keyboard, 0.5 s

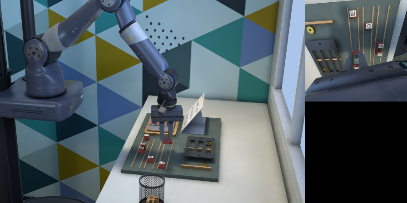R 60 705 1478, 0 100 0, -100 0 -7, 16. Base. Camera 785, 1 36 93, 100 -2 0

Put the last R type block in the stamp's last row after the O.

> a13 r12 w84 i1 q56 x5
